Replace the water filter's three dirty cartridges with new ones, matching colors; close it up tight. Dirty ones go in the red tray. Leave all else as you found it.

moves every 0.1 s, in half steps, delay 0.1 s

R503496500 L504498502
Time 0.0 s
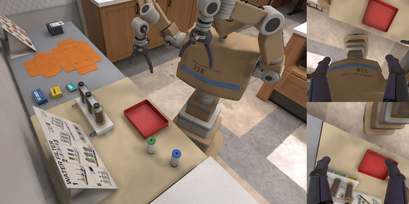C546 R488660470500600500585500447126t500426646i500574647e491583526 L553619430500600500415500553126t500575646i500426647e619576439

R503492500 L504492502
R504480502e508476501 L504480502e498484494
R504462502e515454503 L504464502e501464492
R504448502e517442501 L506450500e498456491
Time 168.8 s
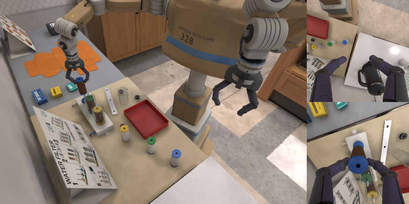C546 R405670448500600499596501529035t500475645i500526646e437581488 L563604344501600500583500444054t500535646i500465647e613533366

R504414499e506452492
R504432502e507458489
R504454502e505474488
R504474502e504484486
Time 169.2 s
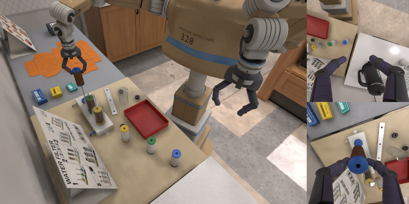C546 R405655448500600499596500529035t500475645i500526646e438572489 L563604344501600500583500444054t500535646i500465647e613533366

R504490502
hold
hold
hold
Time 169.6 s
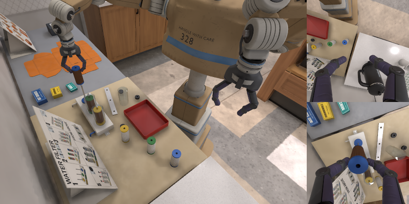C546 R405653448500600500596500529035t500475645i500526646e438570489 L563604344501600500583500444054t500535646i500465647e613533366

hold
hold
R507496502
hold
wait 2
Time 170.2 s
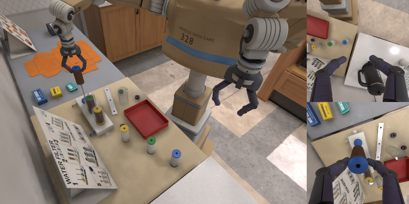C546 R406653448500600500596500529035t500475645i500526646e438570489 L563604344501600500583500444054t500535646i500465647e613533366

R506480500
R509464498
R528462490e506474492
R549470480e506476495
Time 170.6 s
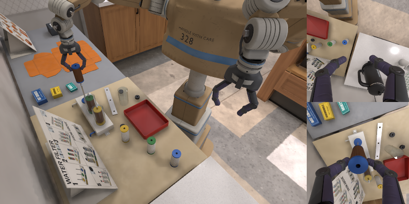C546 R407649447500600499596500529035t500475645i500526646e439568489 L563604344501600500583500444054t500535646i500465647e613533366

R572496471e502492493
R587524463
R595536457
R598540454
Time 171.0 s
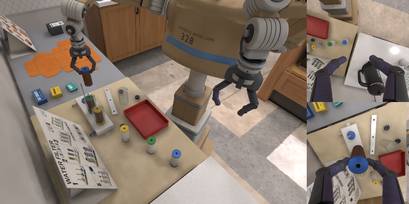C546 R422651440499600500596501529035t500475645i500526646e439566489 L563604344501600500583500444054t500535646i500465647e613533366

R598540454
R599540456
R599540456
R599540456e517518433
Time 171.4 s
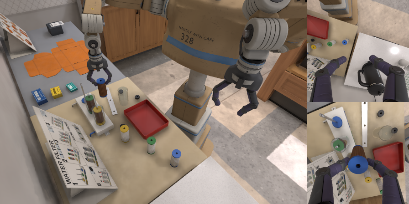C546 R445662428499600500596501529035t500475645i500526646e440571477 L563604344501600500583500444054t500535646i500465647e613533366

R599540456e523518428
R596538456
R596538456
R597540457
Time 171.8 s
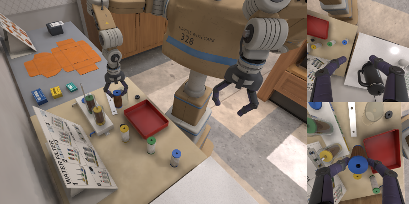C546 R466671418499600500596500529035t500475645i500526646e446576461 L563604344501600500583500444054t500535646i500465647e613533366

R597540457
R595538457
R596540456
R591540460e569534436
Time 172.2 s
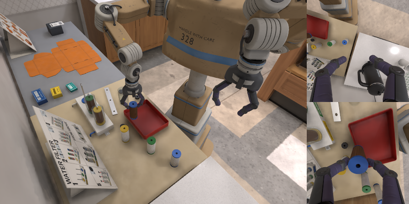C546 R484679409500600501596500529035t500475645i500526646e455583448 L563604344501600500583500444054t500535646i500465647e613533366

R581542466e567538446
R562542474e554544465
R535548486e535546483
R510550497e520538493
